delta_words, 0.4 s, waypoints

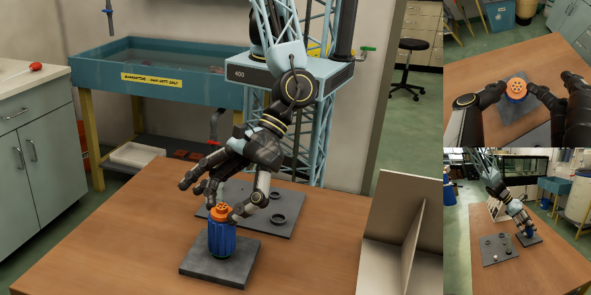R 6 482 687, -52 72 -46, -68 -2 74, 39, tips 0 -33 176, 30 95 176, 0 29 178, -30 106 172. Camera 1477, 0 45 89, 100 0 0

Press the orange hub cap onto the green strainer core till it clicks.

R right 0 tipaway 0 open 5t500497500i500501500m500502500r500499501
